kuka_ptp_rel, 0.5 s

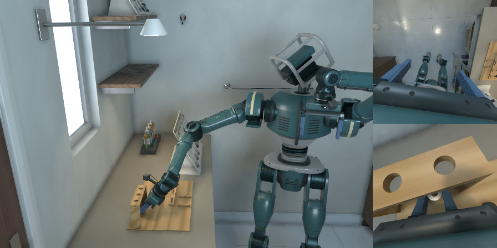R joints 55 60 -80 60 -140 64 100, 485 -640 834, 11 -63 -77, -98 -17 0, 32. L joints 134 22 -103 88 -50 97 -116, 411 68 1261, 0 0 -100, 0 -100 0, 110. Torso joints 446. Base. Camera 1573 -35 1683, -89 -31 -34, -33 94 -1

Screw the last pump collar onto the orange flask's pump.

R: PTP_REL {A1 1.93, A2 4.21, A3 0.95, A4 12.30, A5 -0.63, A6 8.39, A7 3.20}
R: GRIP(0.0)
